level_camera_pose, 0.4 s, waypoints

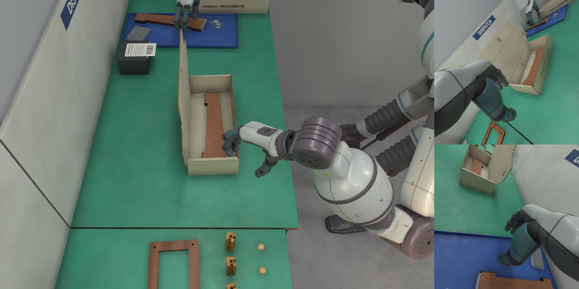R -116 890 1275, -5 100 1, -45 -2 -89, 67, tips 21 14 153, 30 102 154, 6 102 154. L 74 783 530, -25 97 0, 71 18 -68, 69, tips 21 -13 153, 30 -103 155, 6 -103 154. Base. Camera 1790, 0 80 59, 100 0 0
R471722569495600501455498411067t500500500i500500500m500500500 L519696382475597500571518432069t500500500i500500500m500500500 B500500500

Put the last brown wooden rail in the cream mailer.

R453731599492600502483501401068 L518696382475597500571518432069t500501500i500501499
